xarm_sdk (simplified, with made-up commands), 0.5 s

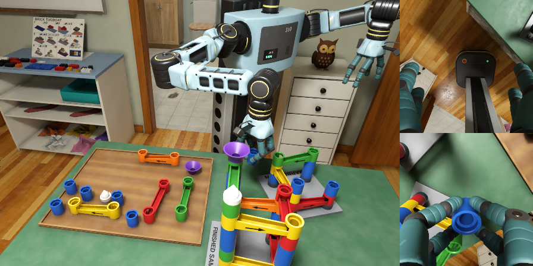R 426 -375 170, 0 0 -100, -99 -15 0, 6, tips 19 -11 130, 19 11 130, -19 11 130, -19 -11 130. L 423 101 305, 0 0 -100, 0 -100 0, 112, tips 19 66 131, 19 -66 131, -19 -66 131, -19 66 131. Base. Camera 867 -846 661, -70 45 -55, 54 84 1
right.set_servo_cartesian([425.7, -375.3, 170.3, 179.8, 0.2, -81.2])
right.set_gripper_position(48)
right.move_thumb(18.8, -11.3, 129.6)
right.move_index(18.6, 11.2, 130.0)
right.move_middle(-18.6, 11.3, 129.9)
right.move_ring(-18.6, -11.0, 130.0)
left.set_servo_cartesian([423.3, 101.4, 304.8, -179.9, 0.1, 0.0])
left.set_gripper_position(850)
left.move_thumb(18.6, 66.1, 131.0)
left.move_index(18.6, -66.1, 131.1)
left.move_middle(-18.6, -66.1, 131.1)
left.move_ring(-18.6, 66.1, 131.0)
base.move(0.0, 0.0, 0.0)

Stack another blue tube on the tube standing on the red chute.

right.set_servo_cartesian([524.9, -269.7, 183.4, 180.3, 0.0, -80.7])
right.set_gripper_position(0)
right.move_thumb(18.2, -3.0, 126.3)
right.move_index(18.6, -4.9, 122.5)
right.move_middle(-18.6, -5.0, 122.0)
right.move_ring(-18.6, 6.0, 121.6)
left.set_servo_cartesian([423.3, 101.9, 304.8, -180.0, 0.1, 0.0])
